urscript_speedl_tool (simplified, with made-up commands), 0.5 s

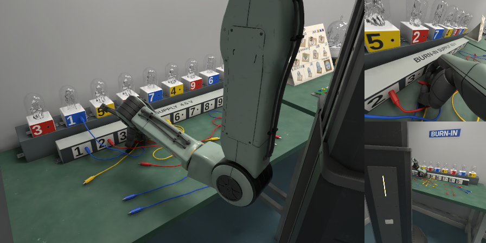R -170 546 779, -31 94 15, 43 0 90, 12, tips 22 34 129, 24 79 130, 8 52 89, -13 49 80. Base. Camera 554, 0 51 86, 100 0 0

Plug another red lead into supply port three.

speedl(in_tool([-0.008, 0.000, 0.021, 0.02, 0.00, -0.02]), a=5)
rq_move(230)
set_thumb([0.000, 0.000, 0.000])
set_index([0.000, -0.002, 0.000])
set_middle([0.000, 0.000, 0.000])
set_ring([0.000, 0.000, 0.000])
set_base([0.000, 0.000, 0.000])
